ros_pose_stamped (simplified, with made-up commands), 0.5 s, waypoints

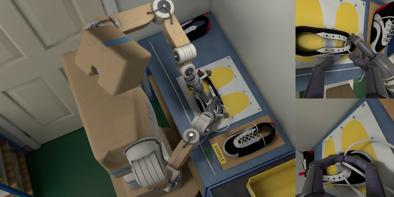R 440 -3 58, 66 44 -61, -18 -70 -69, 0, tips 0 -8 130, 0 5 131. L 376 41 110, 25 -31 -92, 8 -94 34, 20, tips 0 18 146, 0 -18 146. Base. Camera 51 -580 1660, 5 43 -90, 92 -37 -12
right_pose: {position: {x: 0.4395, y: -0.0026, z: 0.0582}, orientation: {x: -0.873, y: 0.213, z: -0.298, w: 0.322}}
right_gripper: {position: 0.0000}
right_thumb: {thumb_x: 0.0000, thumb_y: -0.0078, thumb_z: 0.1305}
right_index: {index_x: 0.0000, index_y: 0.0052, index_z: 0.1312}
left_pose: {position: {x: 0.3764, y: 0.0412, z: 0.1100}, orientation: {x: 0.977, y: 0.061, z: 0.117, w: 0.165}}
left_gripper: {position: 0.0202}
left_thumb: {thumb_x: 0.0000, thumb_y: 0.0185, thumb_z: 0.1460}
left_index: {index_x: 0.0000, index_y: -0.0184, index_z: 0.1463}
base: {forward: 0.0000, left: 0.0000, turn_left: 0.000}

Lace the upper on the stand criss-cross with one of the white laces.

right_pose: {position: {x: 0.4394, y: -0.0030, z: 0.0583}, orientation: {x: -0.873, y: 0.212, z: -0.298, w: 0.321}}
right_thumb: {thumb_x: 0.0000, thumb_y: -0.0023, thumb_z: 0.1270}
right_index: {index_x: 0.0000, index_y: -0.0037, index_z: 0.1257}
left_pose: {position: {x: 0.3892, y: 0.0539, z: 0.1066}, orientation: {x: 0.977, y: 0.017, z: 0.089, w: 0.194}}
left_gripper: {position: 0.0199}
left_index: {index_x: 0.0000, index_y: -0.0185, index_z: 0.1463}
base: {forward: 0.0001, left: 0.0000, turn_left: 0.000}
